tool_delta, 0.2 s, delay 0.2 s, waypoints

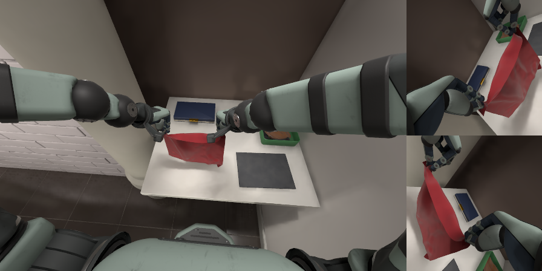R 61 413 308, 0 100 0, -25 0 97, 0, tips 14 35 104, 20 40 105, 5 37 104, -8 36 47. L -127 413 318, 0 100 0, -40 0 -92, 0, tips 12 -33 105, 21 -40 105, 5 -38 104, -8 -36 47. Base. Head 5 54. Camera 671, 0 81 58, 100 0 0

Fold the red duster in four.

R500500506500500500500t503529483i495485492m497487491r500499501 L500500506499500501501t504467482i493516492m499512492r500500500 B500500500 E498500
